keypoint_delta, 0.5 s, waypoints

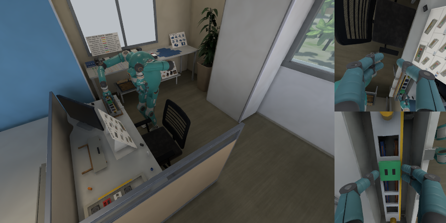R -730 1009 1358, -1 100 0, 85 1 53, 49, tips 0 -34 145, 12 32 146, -12 33 146. L -236 698 1055, 0 100 -1, -75 0 -66, 28, tips 0 23 145, 12 -23 147, -12 -23 147. Base. Camera 1815, -2 66 75, 100 3 0

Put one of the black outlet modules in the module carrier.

R500480500493500496507500504t500496501i500504500m500504500 L500501501496499497503499503t500500500i500500500m500500500 B500500499
